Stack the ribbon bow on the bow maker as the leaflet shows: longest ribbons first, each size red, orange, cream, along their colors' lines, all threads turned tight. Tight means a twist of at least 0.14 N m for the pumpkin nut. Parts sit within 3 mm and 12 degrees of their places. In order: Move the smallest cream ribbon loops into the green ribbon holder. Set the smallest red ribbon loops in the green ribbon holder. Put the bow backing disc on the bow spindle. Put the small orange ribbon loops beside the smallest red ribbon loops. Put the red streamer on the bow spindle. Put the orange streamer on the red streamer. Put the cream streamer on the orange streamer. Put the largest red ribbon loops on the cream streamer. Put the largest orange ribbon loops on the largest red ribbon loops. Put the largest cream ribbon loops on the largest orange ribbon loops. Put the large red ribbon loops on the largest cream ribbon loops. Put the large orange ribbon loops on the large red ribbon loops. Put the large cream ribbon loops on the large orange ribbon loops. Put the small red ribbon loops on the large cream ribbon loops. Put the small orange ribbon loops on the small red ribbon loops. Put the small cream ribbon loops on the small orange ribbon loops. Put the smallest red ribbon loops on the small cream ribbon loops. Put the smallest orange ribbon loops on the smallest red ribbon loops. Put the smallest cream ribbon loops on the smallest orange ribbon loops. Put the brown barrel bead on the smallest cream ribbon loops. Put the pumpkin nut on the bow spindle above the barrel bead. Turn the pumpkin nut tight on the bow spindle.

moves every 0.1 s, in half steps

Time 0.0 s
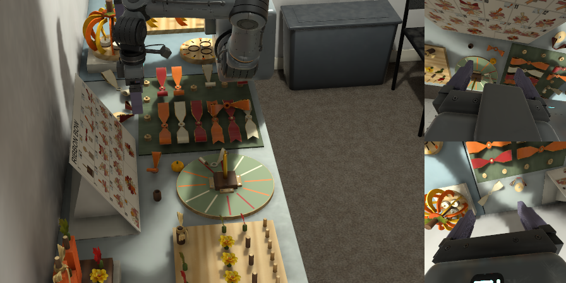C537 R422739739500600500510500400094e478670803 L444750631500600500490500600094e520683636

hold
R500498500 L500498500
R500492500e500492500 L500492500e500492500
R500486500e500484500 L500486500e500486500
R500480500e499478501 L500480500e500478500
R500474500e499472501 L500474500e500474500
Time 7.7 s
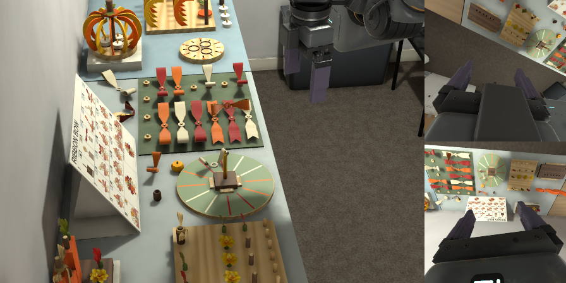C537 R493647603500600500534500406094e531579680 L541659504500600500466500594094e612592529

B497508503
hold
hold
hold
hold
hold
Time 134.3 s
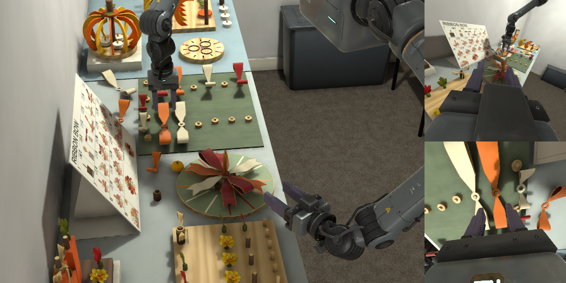C537 R456796692500600500401500489046e486676738 L533757545437501578578501563049e623685499

hold
R500500500
hold
hold
R500500500
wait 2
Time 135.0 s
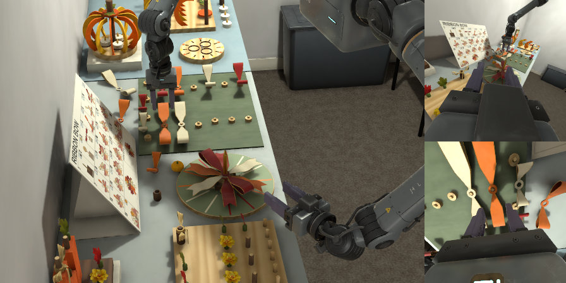C537 R455797694500600500401500489046e486676738 L533757545437501578578501563049e623685499

R498516513500502500500
R496532525
R499542525501502501500
R498544518
R498540510
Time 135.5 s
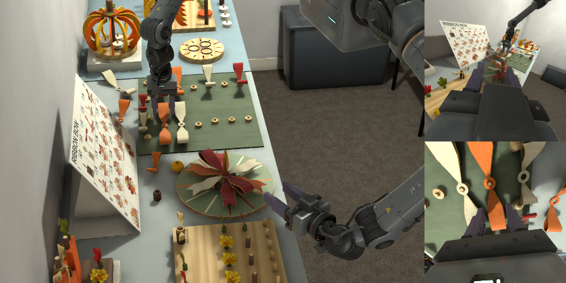C537 R454807699499600501400499491046e486680737 L533757545437501578578501563049e623685499

R498530504500500500500
R500516500
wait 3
R500500500500500500484
hold
hold
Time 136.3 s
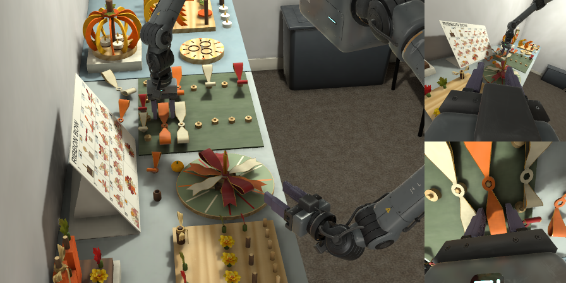C537 R454810699499600501400499491046e486683735 L533757545437501578578501563049e623685499

hold
hold
hold
R500486500
R501466499
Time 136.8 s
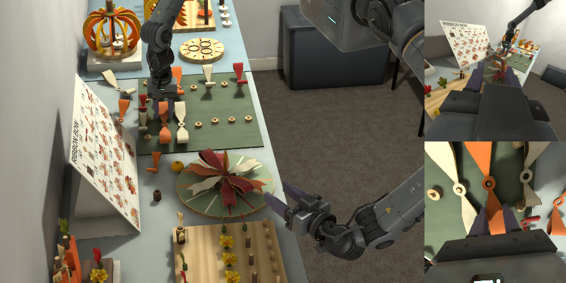C537 R455809699499600501400499491034e486682736 L533757545437501578578501563049e623685499

R509444486500504500500
R525426466500512500500
R545428442501526499500
R559442426500542497500
R568458412499552499500e485496481
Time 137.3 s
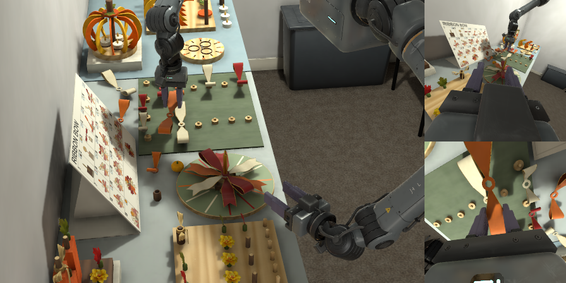C537 R464791687500600501401500511034e487675740 L533757545437501578578501563049e623685499

R571470409500556500500
R573476408500558500500
R574478406499558499500
R573478408499558499500
R573476408500556500500
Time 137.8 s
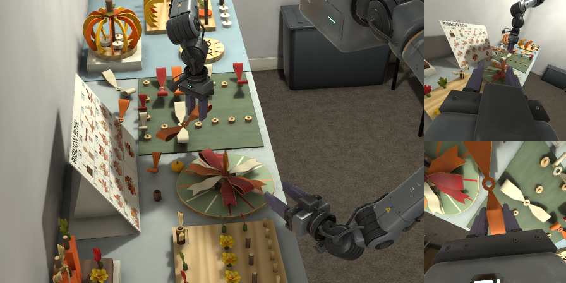C537 R486783659500600500424500565034e481680727 L533757545437501578578501563049e623685499

R573478408501556499500e471524407
R571480406501558499500e470512391
R573482405500558500500e469490373
R574488406500558500500e477480363
R571492409500554500500e491484364
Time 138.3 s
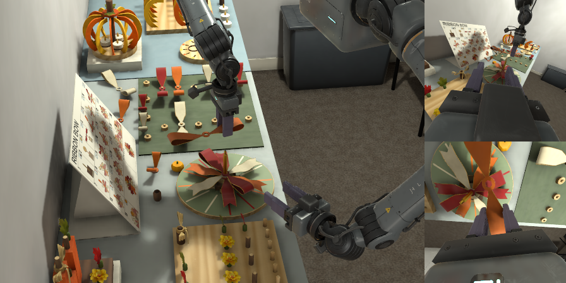C537 R506778632500600500469500595034e473681694 L533757545437501578578501563049e623685499

R568494412500548500500e503486369
R559498426500536500500e511494394
R544500445499520499500e517508430
R525504468e513508461
R509508489e506508486
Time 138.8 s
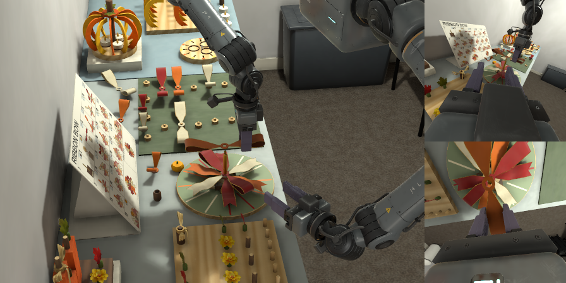C537 R518778617500600500490500600034e475681669 L533757545437501578578501563049e623685499

R500510497
R500510500
R500506500
hold
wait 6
R500502503
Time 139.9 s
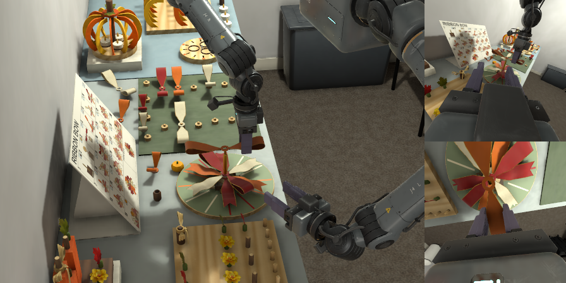C537 R518780617501600500490500600034e476682669 L533757545437501578578501563049e623685499

R500506503
R501514501
R500524500
R500528500
R500530500
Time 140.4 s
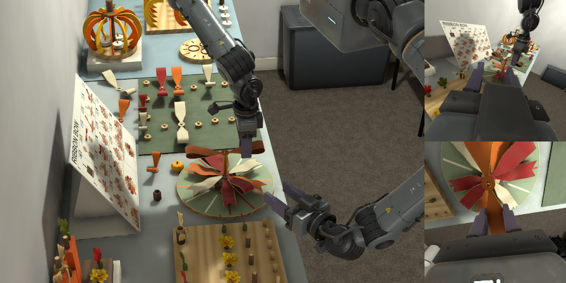C537 R519785617501600500490500600034e477685670 L533757545437501578578501563049e623686499

R500538500
R500546500500502500500
R500552500
R500552500
R500542500501500499500
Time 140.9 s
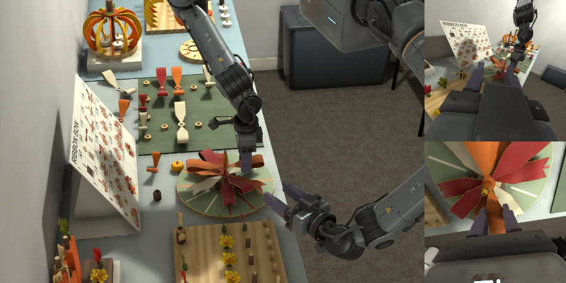C537 R519798617501600500491500600034e480693669 L533757545437501578578501563049e623685499

R500528500
R500514500
hold
R499500501
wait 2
R500500500
R500500500500500500512
hold
